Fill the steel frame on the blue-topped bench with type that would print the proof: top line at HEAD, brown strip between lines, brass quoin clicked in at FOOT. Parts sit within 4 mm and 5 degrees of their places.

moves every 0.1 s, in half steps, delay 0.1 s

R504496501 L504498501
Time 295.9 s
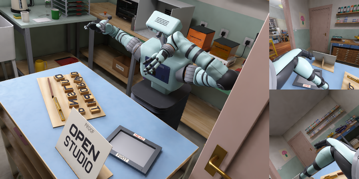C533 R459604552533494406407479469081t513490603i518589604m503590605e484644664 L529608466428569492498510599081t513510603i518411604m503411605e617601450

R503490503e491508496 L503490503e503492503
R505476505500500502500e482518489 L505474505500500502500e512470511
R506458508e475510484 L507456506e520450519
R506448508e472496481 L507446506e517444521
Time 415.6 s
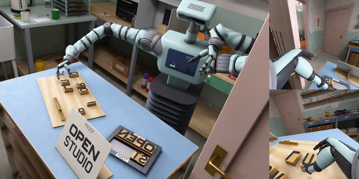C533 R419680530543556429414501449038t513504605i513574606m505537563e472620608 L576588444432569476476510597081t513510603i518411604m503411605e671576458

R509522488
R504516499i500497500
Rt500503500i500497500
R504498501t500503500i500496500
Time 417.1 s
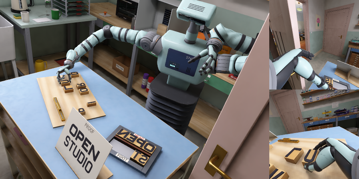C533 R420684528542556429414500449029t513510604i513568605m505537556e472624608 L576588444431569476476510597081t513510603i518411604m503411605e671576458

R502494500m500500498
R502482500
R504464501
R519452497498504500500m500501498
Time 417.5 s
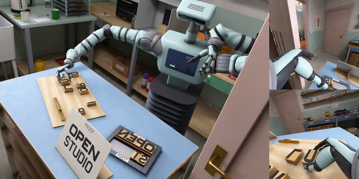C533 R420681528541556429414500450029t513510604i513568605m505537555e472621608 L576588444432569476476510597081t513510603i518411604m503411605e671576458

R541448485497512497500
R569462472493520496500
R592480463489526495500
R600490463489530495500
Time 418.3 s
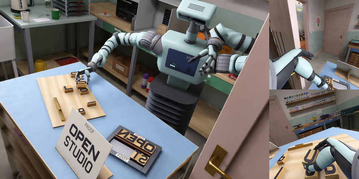C533 R454674513512545412401500487030t513510604i512568605m505538553e492649625 L576588444432569476476510597081t513510603i518411604m503411605e671576458

R604498456496530501500e568638443
R601498457501530502500e571630421
R601500457504532501500e580622401
R602502455506532500500e593608383
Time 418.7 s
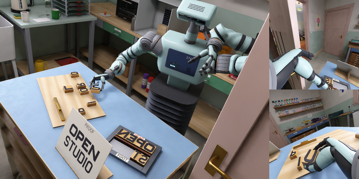C533 R476674503490545411401500511030t513510604i512568605m505538553e509679609 L576588444432569476476510597081t513510603i518411604m503411605e671576458

R600502455509530498500e606588374
R600502455511530497500e612564371
R600502455511530497500e613540378
R591504457511528497500e604518396
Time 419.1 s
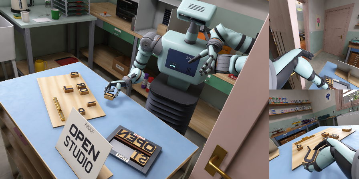C533 R497674493470551419406500535030t513510604i512568605m505538553e533694582 L577588444431569476476510597081t513510603i518411604m503411605e671576458

R579504464511524497500e579502415
R556502475507516498500e546496441
R532500485505510497500e523496465
R518500494502506499500e508498477
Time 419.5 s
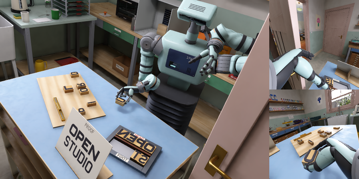C533 R510675487460556427412500548030t513510604i512568605m505538553e546694568 L577588443431569476476510597081t513510603i518411604m503411605e671576458

R509500498e499498487
Re498500493
R501498502500500498500
hold
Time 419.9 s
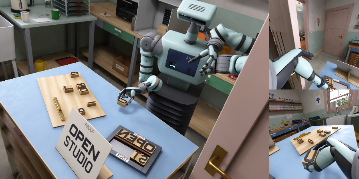C533 R511675486460556428413500549030t513510604i512568605m505538553e546694567 L577588444431569476476510597081t513510603i518411604m503411605e671576458

hold
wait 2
R498498501
R495500503
hold
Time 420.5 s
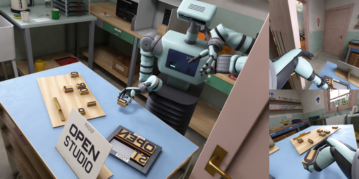C533 R511675486460557428413500549030t513510604i512568605m505538553e546694567 L577588444431569476476510597081t513510603i518411604m503411605e671576458

hold
hold
R501512504e484500506
R501528504e477500517
R499536504500500502500
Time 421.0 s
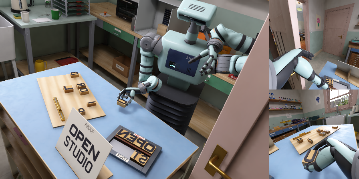C533 R511678486460556428413500549030t513510604i512568605m505538553e543694569 L577588443431569476476510597081t513510603i518411604m503411605e671576458

R499538504
R499530504
R500518502t500511499i501489499
R500510502t500504500i500496500
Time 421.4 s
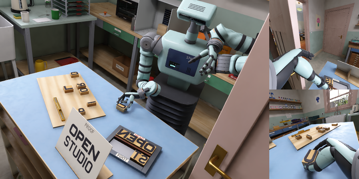C533 R511685487459556428413500549030t513510604i512568605m505538553e542694573 L577588444431569476476510597081t513510603i518411604m503411605e671576458

R500504502t500499500i500501500
Rt500499500i500501500
Rt500498500i500502500
Rt500498500i500502500
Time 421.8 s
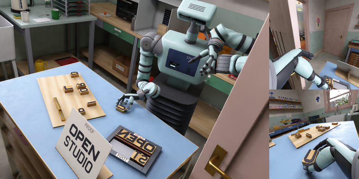C533 R511687487459556428413500549034t513508605i512571605m505538553e542694573 L577588444431569476476510597081t513510603i518411604m503411605e671576458

Rt500496500i500504500
Rm500500501
Rm500499504
Rt500499500m500500505
Rm500500505
R501494502m500500505
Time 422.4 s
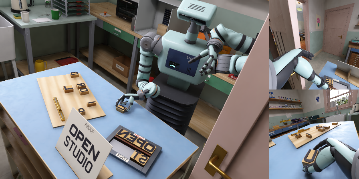C533 R511687487459556428413500549038t513505605i512574605m505537557e542694573 L577588444431569476476510597081t513510603i518411604m503411605e671576458

R501480502m500499504
R498468501t500499500i500501500m500499503
R493466494500490500500e481500487
R488470489500476500500m500500501e455500497
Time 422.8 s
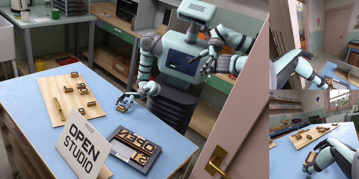C533 R510682486460556427412500548038t513504604i512574605m505537562e541694571 L577588444431569476476510597081t513510603i518411604m503411605e671576458

R488482491500468500500e443498515
R489492493500464500500e436496527
R490496498500462500500e432490534
R492496500500462500500e429486538
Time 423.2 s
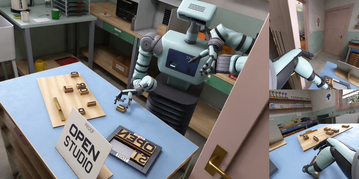C533 R509679483479557420403499525039t513504605i512574605m505537562e527693577 L577588444431569476476510597081t513510603i518411604m503411605e671576458

R494496500500462500500e424480539
R494498500500462500500
R494498500500464500500
R494496500500464500500e417456535
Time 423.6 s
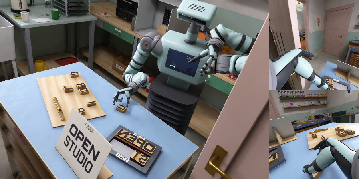C533 R508679483500557418400499500039t513504605i512574605m505537562e515690583 L577588444431569476476510597081t513510603i518411604m503411605e671576458

R494496500500462498500
R494496499500462498500
R494496499498462500500
R494496499498462500500e424430524
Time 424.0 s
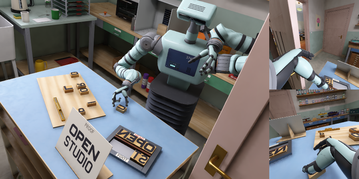C533 R507679482526557422405500468039t513504605i512574605m505537562e494676592 L576588444431569476476510597081t513510603i518411604m503411605e671576458

R494498499500462500500
R495498497500462500500
R497496497500462500500
R497496497500462500500
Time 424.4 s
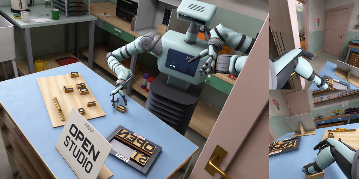C533 R507679482547557433418500442039t513504605i512575605m505537562e480660595 L576588444431569476476510597081t513510603i518411604m503411605e671576458

R495496497500462500500
R495498497500462500500
R497498495500462498500
R497498495500464498500
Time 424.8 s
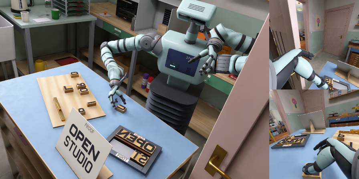C533 R507679482565557449438500421039t513504605i512575605m505537562e470641591 L576588444431569476476510597081t513510603i518411604m503411605e671576458

R497498495500466500500
R497496495500470500500
R495496497500472502500e482390421
R495496497500470502500e493408420
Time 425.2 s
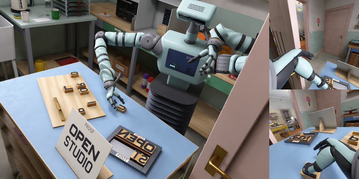C533 R507679480576556466459500409039t513504605i512575605m505537562e464619577 L576588444432569476476510597081t513510603i518411604m503411605e671576458

R497496497502466500500
R500498498504462501500
R501498496503460503500
R499498496501462502500
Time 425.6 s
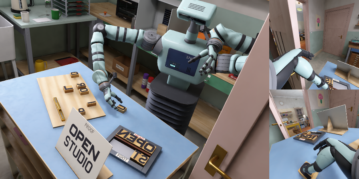C533 R506679480582556487485500401039t513504605i512575605m505537562e464608562 L576588444431569476476510597081t513510603i518411604m503411605e671576458

R501498496502462500500
R503498495500462500500
R503498495500462500500
R501496494500462500500
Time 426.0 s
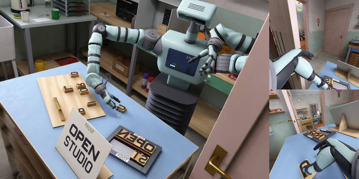C533 R506679480582556511514500401039t513504605i512574605m505537562e467607550 L576588444431569476476510597081t513510603i518411604m503411605e671576458

R501496494500464500500
R503496495500464500500
R505496495500462500500
R503496495500462500500
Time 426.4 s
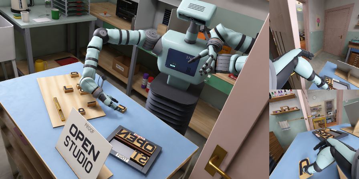C533 R505679479575556534541500409039t513504605i512575605m505537562e470610539 L576588444431569476476510597081t513510603i518411604m503411605e671576458

R503498495500464500500
R505498495500464500500
R505496495500462500500
R505496497500462502500
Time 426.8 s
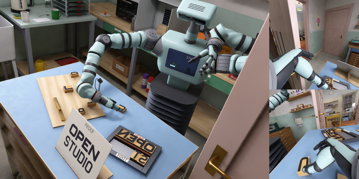C533 R505679478563556554565500424039t513504605i512575605m505537562e477615527 L576588444431569476476510597081t513510603i518411604m503411605e671576458

R507496498500464502500
R507496498500468500500
R504498499500472500500
R504498501500480500500
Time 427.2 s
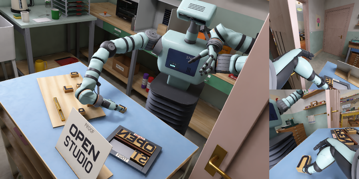C533 R505679478546557568583500444039t513504605i512574605m505537562e484619518 L577588444431569476476510597081t513510603i518411604m503411605e671576458

R504496501500488500500
hold
R501496504500498500500
hold
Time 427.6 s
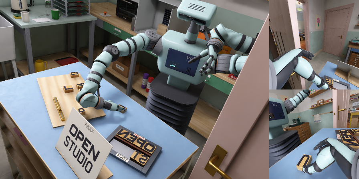C533 R505679477541557572587500451039t513504605i512574605m505537562e487620516 L577588444431569476476510597081t513510603i518411604m503411605e671576458

R503498503
R504500507
R512506519
R517512531
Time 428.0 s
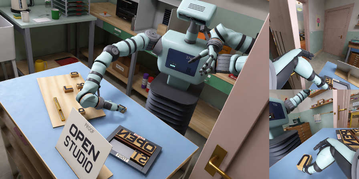C533 R506679478540556572587500451039t513504605i512574605m505537562e485620517 L577588444431569476476510597081t513510603i518411604m503411605e671576458

R518516535500498500500
R517520533t500503500i500496500
R512522519t500504500i500495500
R504520507t500504500
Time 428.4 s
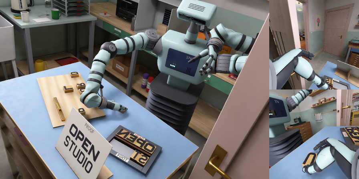C533 R509684485540556572588500452037t513505605i512573605m505537562e482619521 L577588444431569476476510597081t513510603i518411604m503411605e671576458

R501510502t500504500i500495500
Rt500504500i500495500
Ri500495500
Rt500502500i501497500
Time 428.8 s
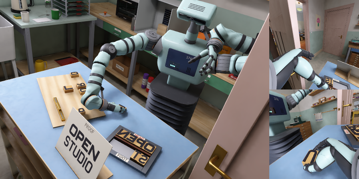C533 R510686485540556572588500452031t513508605i512568605m505537562e483621520 L577588444431569476476510597081t513510603i518411604m503411605e671576458

Rt500507500i501492500m500500498
R501498502t501513499i502487499m500500497
Rt501514499i501487498
Rt501516498i501486497m500500497
R503496503m500500497
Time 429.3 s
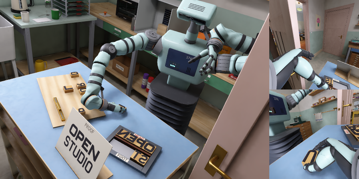C533 R510686485540556572588500452030t513509605i513567606m505537560e483621520 L577588444431569476476510597081t513510603i518411604m503411605e671576458

Ri501486498
Rm500500497
hold
hold
R501482502t501514498m500500498
